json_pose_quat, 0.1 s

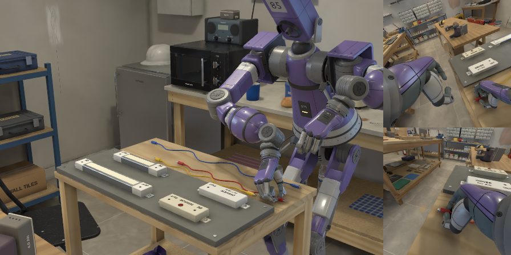R 504 223 -3, -2 47 -88, 100 4 0, 2, tips 17 33 107, 18 57 108, 7 43 74, -10 40 66. L 514 319 188, 2 -29 -96, -100 -4 -1, 12, tips 17 -28 106, 18 -66 108, 6 -43 74, -10 -40 66. Base. Camera 1646 1044 689, -65 -69 -31, -72 69 -1
{"right": {"position": [0.504, 0.223, -0.003], "rotation": [0.175, -0.672, -0.699, -0.169], "gripper": 0.002, "thumb": [0.017, 0.033, 0.107], "index": [0.018, 0.057, 0.108], "middle": [0.007, 0.043, 0.074], "ring": [-0.010, 0.040, 0.066]}, "left": {"position": [0.514, 0.319, 0.188], "rotation": [0.099, 0.712, -0.687, 0.106], "gripper": 0.012, "thumb": [0.017, -0.028, 0.106], "index": [0.018, -0.066, 0.108], "middle": [0.006, -0.043, 0.074], "ring": [-0.010, -0.040, 0.066]}, "base": [0.000, 0.000, 0.000]}

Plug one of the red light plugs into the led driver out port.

{"right": {"position": [0.503, 0.223, -0.004], "gripper": 0.000, "thumb": [0.018, 0.038, 0.104], "index": [0.019, 0.053, 0.105], "middle": [0.007, 0.043, 0.071], "ring": [-0.010, 0.040, 0.063]}, "left": {"index": [0.017, -0.066, 0.107]}}
